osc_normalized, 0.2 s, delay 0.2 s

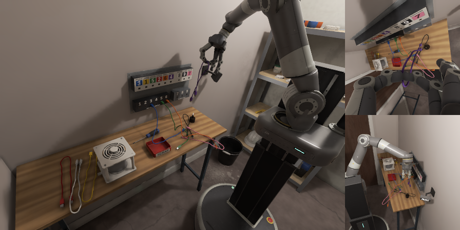R 34 -549 1286, 47 -16 -87, -82 30 -50, 0, tips 0 -10 157, 30 94 176, 0 7 158, -30 94 176. Base. Camera 845 128 1562, -55 -63 -55, -78 62 7

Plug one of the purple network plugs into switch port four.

[-0.088, -0.062, -0.106, -0.003, -0.025, 0.066, 1.00, 0.000, 0.000, 0.000, 0.000, 0.000, 0.000, 0.000, 0.000, 0.000, 0.000, 0.000, 0.000, 0.000, 0.000, 0.000]
